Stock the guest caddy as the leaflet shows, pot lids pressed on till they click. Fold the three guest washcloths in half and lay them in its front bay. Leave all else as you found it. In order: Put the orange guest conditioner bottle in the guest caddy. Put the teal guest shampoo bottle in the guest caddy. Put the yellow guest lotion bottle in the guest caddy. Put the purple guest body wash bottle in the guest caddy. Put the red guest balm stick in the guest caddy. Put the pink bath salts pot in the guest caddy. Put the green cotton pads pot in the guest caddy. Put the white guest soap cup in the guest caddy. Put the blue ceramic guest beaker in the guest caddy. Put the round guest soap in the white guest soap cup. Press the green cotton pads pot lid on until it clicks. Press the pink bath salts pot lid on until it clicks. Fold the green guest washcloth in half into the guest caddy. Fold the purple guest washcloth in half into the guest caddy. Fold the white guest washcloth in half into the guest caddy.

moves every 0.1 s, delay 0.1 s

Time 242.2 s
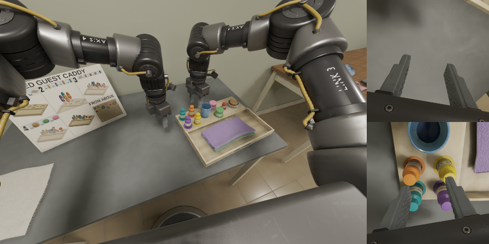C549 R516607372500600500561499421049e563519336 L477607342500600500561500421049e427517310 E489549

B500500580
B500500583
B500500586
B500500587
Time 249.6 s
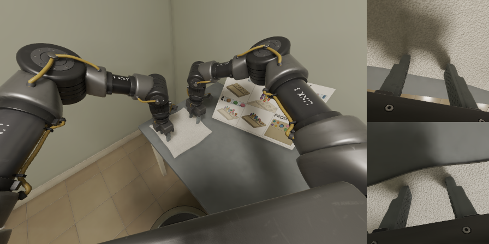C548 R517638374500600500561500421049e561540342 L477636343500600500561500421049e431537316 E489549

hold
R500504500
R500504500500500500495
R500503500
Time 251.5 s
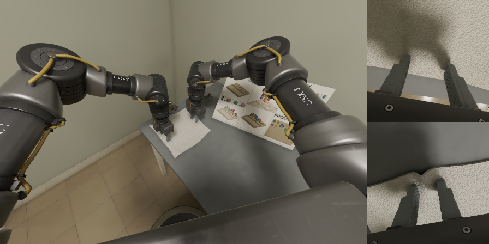C548 R517638374500600500561500421026e561541342 L477636343500600500561500421049e431537316 E489549

hold
R501503499
hold
R501504500500499500494
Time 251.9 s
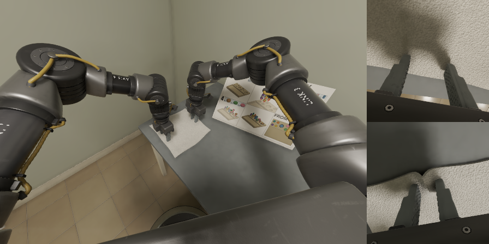C548 R517638374500600500561500421022e561540342 L477636343500600500561500421049e431537316 E489549

hold
hold
hold
R501504500499500500494
hold
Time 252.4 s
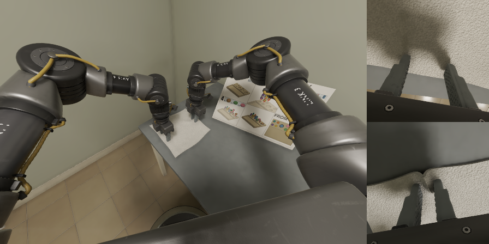C548 R517638374500600500562500421018e562540342 L477636343500600500561500421049e431537316 E489549

R501504499500500500493
R501504500500500499493
R501504500500500499495
hold
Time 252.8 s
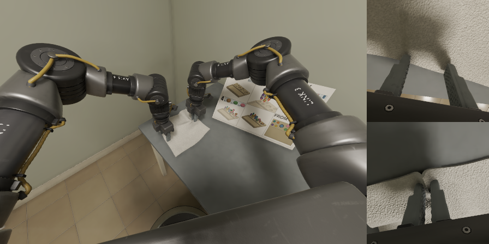C548 R517638374500600500561500421005e561541342 L477636343500600500561500421049e430537316 E489549

R501504500500500500503
hold
R501503500500500500495
R501504500
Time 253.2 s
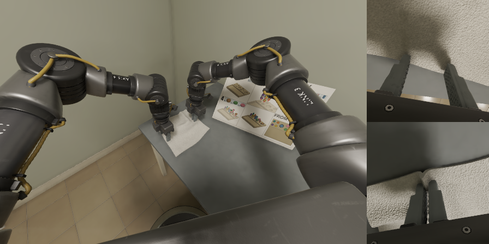C548 R517638374500600500561500421006e562540342 L477636343500600500561500421049e431537316 E489549

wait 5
R501503500
hold
hold
L502500501
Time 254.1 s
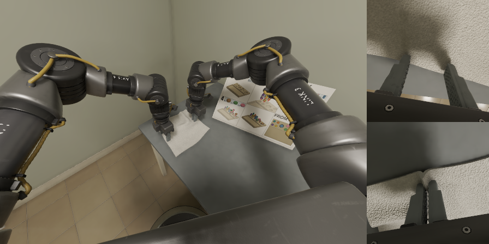C548 R517638374500600500561500421004e562540342 L477636343500600500561499421049e431537316 E489549

L503500501
L505501502
L506502503501500501500
L506504503
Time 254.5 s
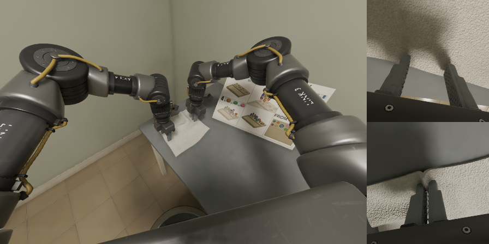C548 R517638374500600500561500421004e562540342 L479636344500600500561500421049e432537316 E489549

L505505502
L503505502
L502504502
L501503501
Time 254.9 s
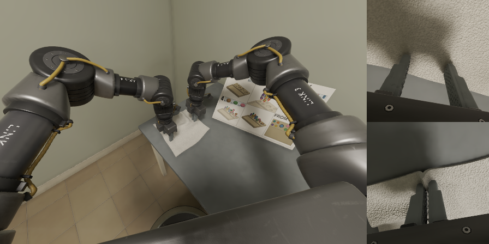C548 R517638374500600500561500421004e562540342 L481638345499600501561501421049e435539316 E489549

hold
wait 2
L500502500
L500503500
L500504500
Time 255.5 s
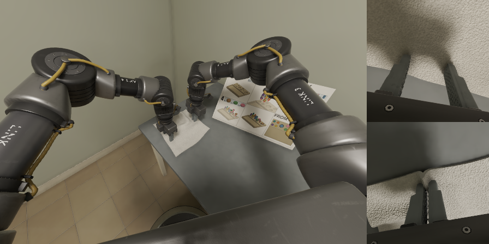C548 R517638374500600500561500421004e562540342 L481638345499600501561501421048e435539317 E489549

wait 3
L500504500
hold
hold
L500504500500500500495
hold
hold
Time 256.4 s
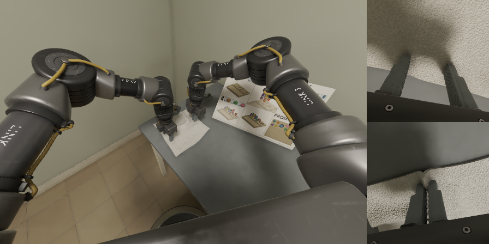C548 R517638374500600500561500421004e562541342 L481638345500600501561501421045e435539317 E489549

hold
L500504501499500500495
hold
L500503501500500500493
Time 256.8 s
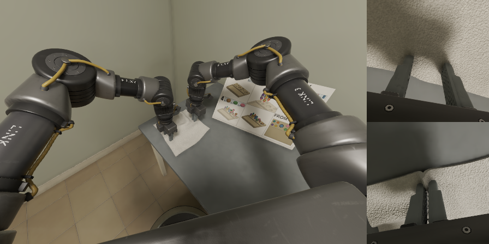C548 R517638374500600500561501421004e562541342 L481638345500600500561500421040e435539317 E489549

L500504501
L500504500500500500496
hold
L500504501500500500493
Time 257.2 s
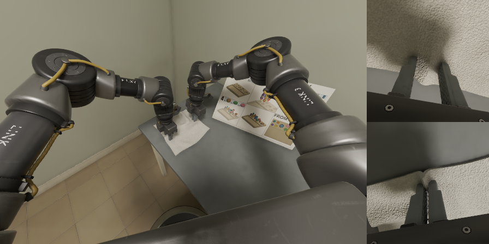C548 R517638374500600500561500421004e562541342 L481638345500600500561500421031e435539317 E489549

hold
L499504501500500500496
hold
L500504500500500500493
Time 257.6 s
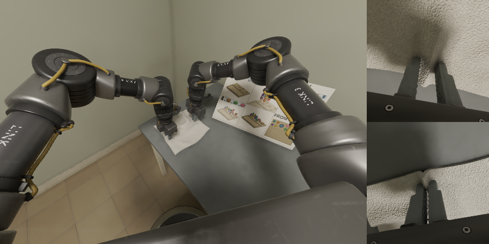C548 R517638374500600500561501421004e562541342 L481638345500600500561500421022e435539317 E489549

hold
L499504500500500500496
hold
L499504501499500501495
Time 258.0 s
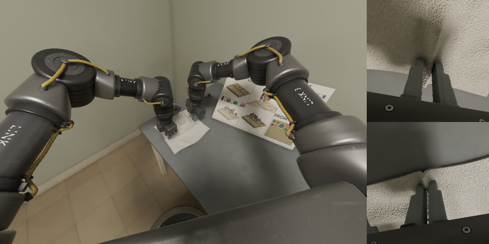C548 R517638374500600500561501421004e562541342 L481638345500600501561501421013e434539317 E489549

hold
L500504500500500500497
hold
hold
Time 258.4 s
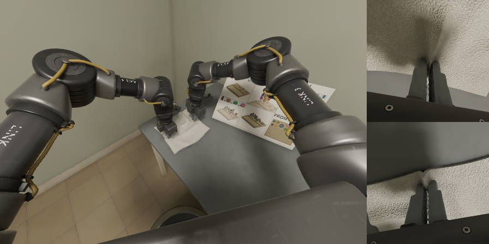C548 R517638374500600500561500421004e562541342 L481638345500600501561501421005e435539317 E489549

hold
hold
L500504500499500500490
hold
hold
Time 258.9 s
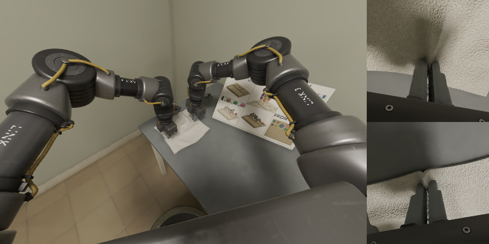C548 R517638374500600500561500421004e562541342 L481638345500600500561500421004e435539317 E489549

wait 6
R501501500 L499501500
R501497501 L499498500
R502492501 L499493500500499500500
R502486501499499500500 L498487499
R501481501 L498481498500499501500
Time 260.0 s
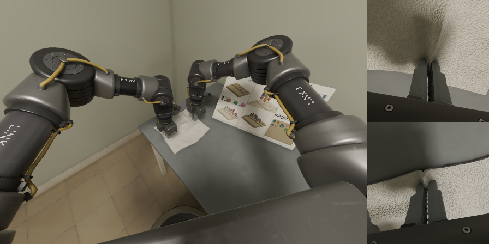C549 R517636374500600500562500421004e563538341 L481636344500600500562500421004e433537316 E489549

R501479501500499500500 L498479498
R502478502500499499500 L499478498500499500500
R502478501 L498478498
R501477502 L498477499
